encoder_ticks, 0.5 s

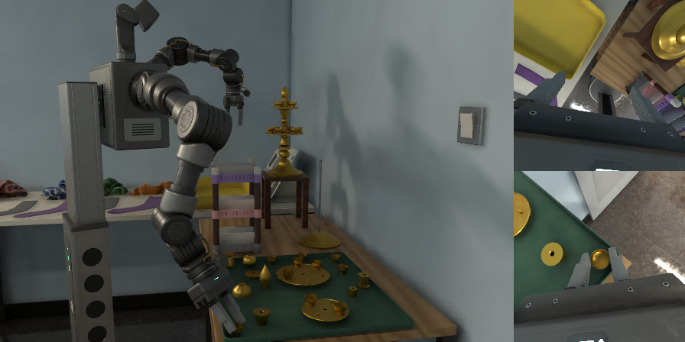R joints -4 81 -106 92 49 -42 134, 81 -720 38, 34 -54 -77, -85 -53 0, 32. L joints 124 22 -125 84 -72 33 148, 587 243 438, 0 0 -100, 0 -100 0, 110. Torso joints 845. Base. Camera -354 -1553 545, 50 85 -16, 86 -51 0
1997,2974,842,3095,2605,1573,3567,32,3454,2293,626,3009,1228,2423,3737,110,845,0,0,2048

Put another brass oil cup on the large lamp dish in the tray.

2057,3059,906,3237,2555,1571,3427,0,3454,2292,626,3008,1228,2423,3737,110,845,0,0,2048
